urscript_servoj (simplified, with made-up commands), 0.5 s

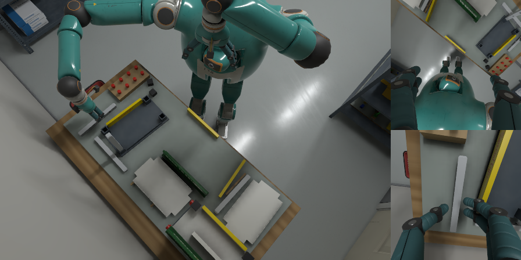R joints 45 93 -33 97 -85 89 132, 411 -489 74, -1 0 -100, 42 91 -1, 27, tips 0 -22 145, 12 22 147, -12 22 147. L joints 135 33 -55 82 -55 115 4, 301 -40 419, 1 0 -100, 0 -100 0, 126, tips 0 75 145, 12 -74 147, -12 -74 147. Torso joints 471. Base. Camera 774 -14 1092, -34 -4 -94, -16 99 1
right: servoj([0.7833, 1.6276, -0.5800, 1.6892, -1.4863, 1.5456, 2.3100])
right: rq_move(200)
right: set_thumb([0.000, -0.022, 0.145])
right: set_index([0.012, 0.022, 0.147])
right: set_middle([-0.012, 0.022, 0.147])
left: servoj([2.3489, 0.5772, -0.9677, 1.4343, -0.9597, 2.0005, 0.0674])
left: rq_move(0)
left: set_thumb([0.000, 0.075, 0.145])
left: set_index([0.012, -0.074, 0.147])
left: set_middle([-0.012, -0.074, 0.147])
set_torso([0.471])
set_base([0.000, 0.000, 0.0000])

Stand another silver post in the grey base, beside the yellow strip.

right: servoj([0.7764, 1.6181, -0.5893, 1.6772, -1.4997, 1.5312, 2.4599])
right: rq_move(201)
right: set_index([0.012, 0.021, 0.147])
right: set_middle([-0.012, 0.021, 0.147])
